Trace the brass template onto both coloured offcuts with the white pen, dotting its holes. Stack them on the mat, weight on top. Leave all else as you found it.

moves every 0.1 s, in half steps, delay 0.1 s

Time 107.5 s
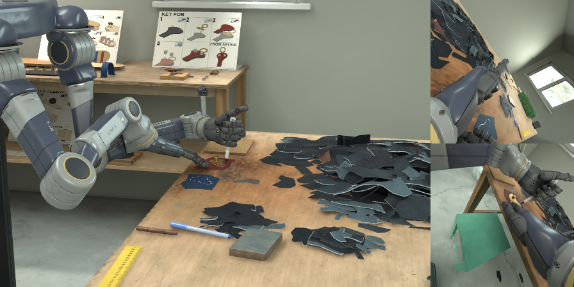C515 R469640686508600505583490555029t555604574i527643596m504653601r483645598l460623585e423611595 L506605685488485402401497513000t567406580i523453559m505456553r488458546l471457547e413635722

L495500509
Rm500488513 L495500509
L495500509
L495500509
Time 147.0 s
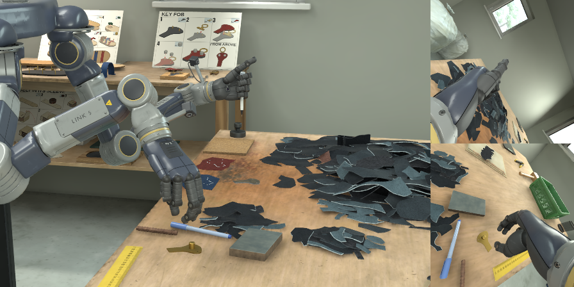C515 R483614558500600500564500423025t515527624i524567625m506567625r490540566l479539559e396598566 L524583749541473413411507456000t566406580i523453559m505456553r488458547l471458545e432629727

hold
hold
hold
Rt499498501i499502501
Rt499490502i498512502m499492494
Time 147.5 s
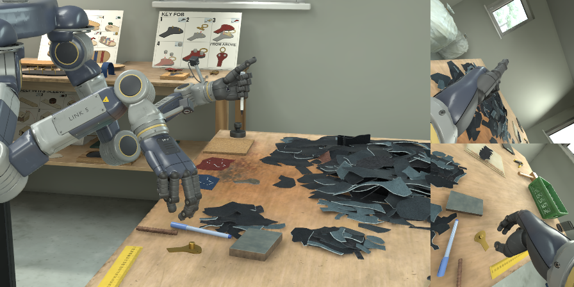C515 R482613557500600501564501423026t515526624i524568625m506567625r490540566l479539560e396597566 L524583749541473413411507455000t566406580i523453559m505456553r488458547l471458545e432629727

Rt500477502i497525502m499481478
Rt500468499i493532498m499479462
Rt501470497i493527496m499487460
Ri495515497m500494475
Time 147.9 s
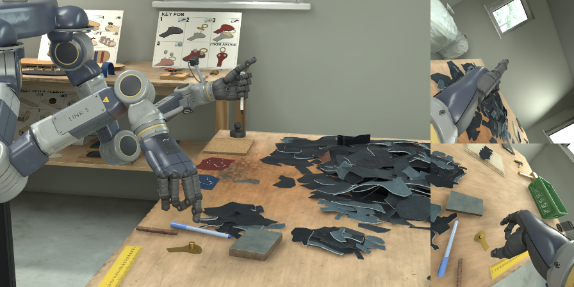C515 R482613557500600501564501423055t515501626i520595627m505546596r490540566l479539560e396597566 L524583749541473413411507455000t566406580i523453559m505456553r488458547l471458545e432629727

Ri497506498m501499487
Rt500498499m501499494
hold
L496498492
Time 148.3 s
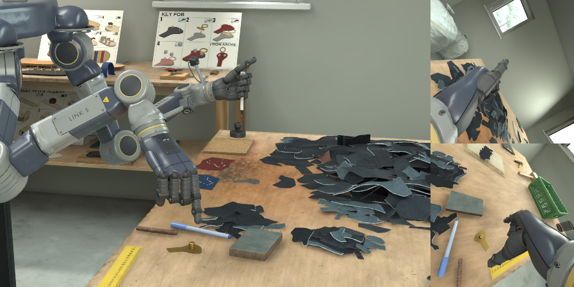C515 R482613557500600501564501423070t516488623i515602625m506544576r490540566l479539560e396597566 L524583749541473413411507455000t566406580i523453559m505456553r488458547l471458545e432629727

L493498477500504500500
Rm500500499 L486496458500506500500
L482496439500508500500
R499496510503498497500t500514502i500492501 L479494422500510500500
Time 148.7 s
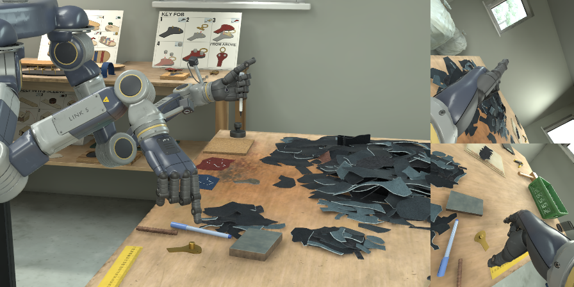C515 R482613557500600501564501423070t515488623i515602625m506544575r490540566l479539560e396597566 L522583742539473412409507458000t566406580i523453559m505456553r488458547l471458545e430630725

R502494526509496492500t500517499i500488500 L477494408500512500500
R506492546517494487500t500516496i500490500e498514508 L475494403500514500500
R509492568525492481500t500512490e498522514 L475494401500514500500
R512490584531490476500t500512484i500494489e497534522 L475494401501512498500
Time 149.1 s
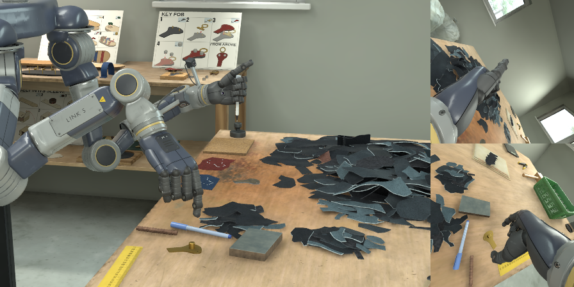C515 R484612565507599510567503426046t516506621i515590626m506544574r490540566l479539560e396599567 L518582721530473409406506467000t566406580i523453559m505456553r488458547l471458545e420633723

R514488597536488474500t500511487i500489483e499542529 L475494401498512499500
R517488602538486473500t501512491i501490483e499548535 L475494401498514499500
R516490604540486473500t501510497i501491490e497550541 L475494401500514500500
R516490604541486471500t501506499i502490497e495552547 L475494401500512500500
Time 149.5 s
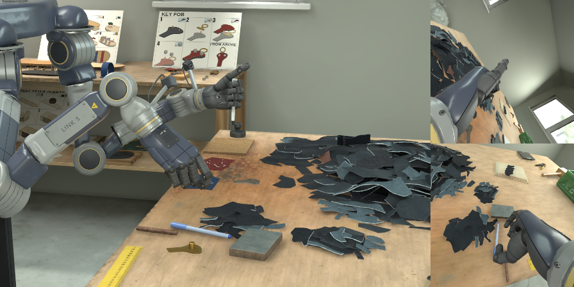C515 R487609587522590538575509434026t516520607i516578609m506544574r490540566l479539560e395608573 L513580699521472406403507476000t566406580i523453559m505456553r488458547l471458545e411635723

R516490604539486471500t500502500i500495500e491552552 L474494401500512500500
R518490605539488471500i501495500e492552556 L475494403500514500500
R518490605539486471500i500497500e490550562 L476494406500512500500
R518492605538486473500e488548568 L478494413500510500500
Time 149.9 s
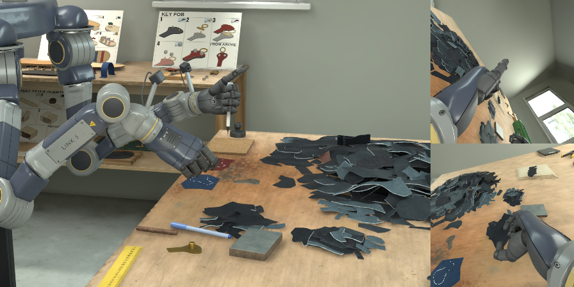C515 R492606614535565568584510447018t517524607i517570608m506544574r490540566l479539560e392622587 L507579674511472404401507487000t566406580i523453559m505456553r488458547l471458545e408636722

R518492605538486473500t500499500i500499500e488544570 L481494424500510500500
R520494606539486471500t500503499i500497499m500500499r500500499l500500499e485540571 L483496436500510500500
R520494606539488471500t500503500i500499500m500500501r501500500l501500500e484534568 L486496447500508500500
R520494606538488473500t500503499i500497499m500499500r500500499 L488496458500504500500
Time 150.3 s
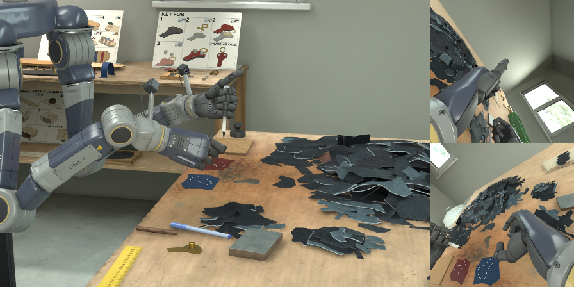C515 R496603638537534586591506459015t517525606i517567607m506544574r490540566l479539559e389631602 L504578659504472404400507494000t566406580i523453559m505456553r488458547l471458545e409635720

R520496606535488476500t501501500i500500501m500500501r500500501 L489498469500504500500
R523498598528492480500 L494498481
R525502586517496487500
R524504573
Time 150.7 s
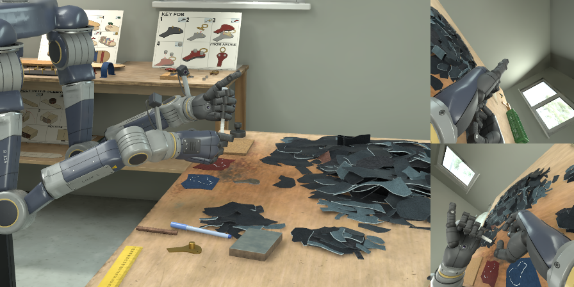C515 R501602659534510594594501466014t518526606i517567608m506543574r490540566l479539560e389633610 L503578654503472404400507495000t566406580i523453559m505456553r488458547l471458545e410635719

R521504559
R516502547501500498500
R512502535
R506500521
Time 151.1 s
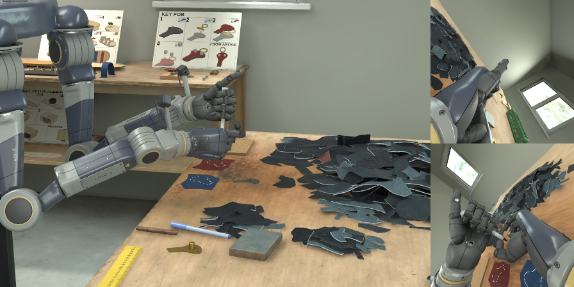C515 R505603670534509594594500466014t518526606i517567608m506544574r490540566l479539560e395632610 L503578654503472404400507495000t566406580i523453559m505456553r488458547l471458545e410635719

R501500509
R499498502
hold
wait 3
R496498499 L499500504
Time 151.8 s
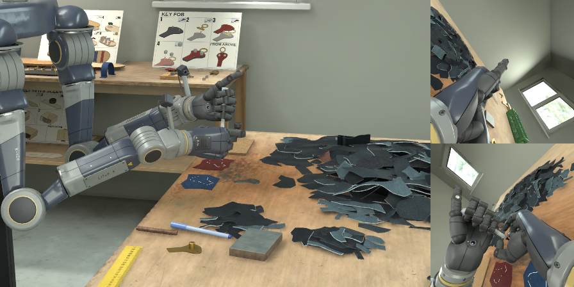C515 R505603671534509594594500466014t518526606i517567608m506544574r490540566l479539560e395632610 L503578654503472404400507495000t566406580i523453559m505456553r488458547l471458545e410635719

hold
hold
hold
Rt500505500i501494499
hold
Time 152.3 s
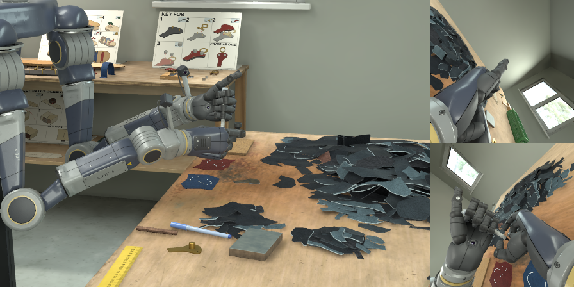C515 R505603671534509594594500466014t518526606i517567608m506544574r490540566l479539560e395632610 L503578655503472404400507495000t566406580i523453559m505456553r488458547l471458545e410635719

hold
Ri500495500
Rt500501500i500496500
Rt500502500i500496500
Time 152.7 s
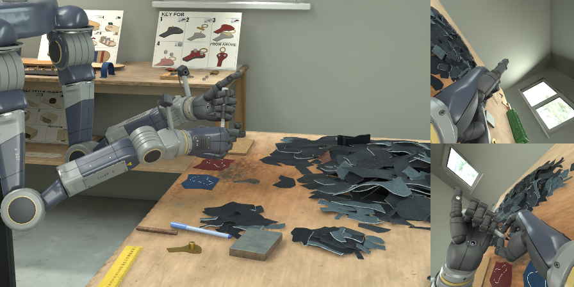C515 R505603671534509594594500466006t518531606i518560608m506544574r490540566l479539560e395632610 L503578655503472404400507495000t566406580i523453559m505456553r488458547l471458545e410635719

Rt500503500i501495500
Rt500504500
Rt500504500i501495500
Rt500499500i500498500
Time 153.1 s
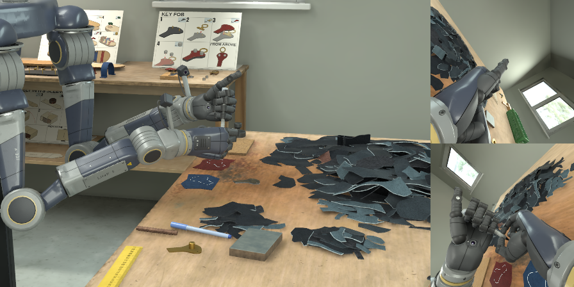C515 R505603671534509594594500466001t518534607i519555608m506544574r490540566l479539560e395632610 L503578655503472404400507495000t566406580i523453559m505456553r488458547l471458545e410635719

Rt501505497i501495497m500500499r500500498l500500499
Rt501511493i502489492m500500497r500500497l500500497
Rt502517490i503485489
Rt502515492i503486491m500500497r500500497
Rt502515492i503485491m500500497r500500497l501500497
Rm500500497
